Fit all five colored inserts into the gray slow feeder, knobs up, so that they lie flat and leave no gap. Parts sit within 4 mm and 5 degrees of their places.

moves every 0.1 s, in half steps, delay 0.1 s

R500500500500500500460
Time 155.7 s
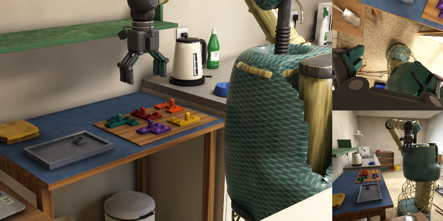C519 R483591592500600500574500567112e557508684

R502504514500500500460
R506508539500500500460
R510514573500500500460
R514518602500502500468e539512573
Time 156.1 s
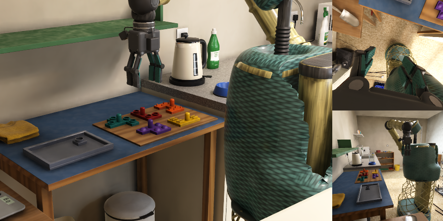C519 R483592598500600501574500567065e558508687

R515524618500504500500e549514583
R516524624500504500500e555520586
R518526627500504500500e557524586
R517526629502506498500e557526582
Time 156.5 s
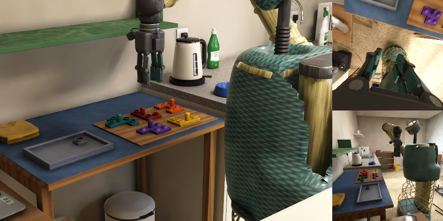C519 R487597624500600500576500565040e568512705

R517526629502506498500e558528576
R517526629502506500500e563530573
R515524628502506500500e564532569
R517526629502506498500e562534565
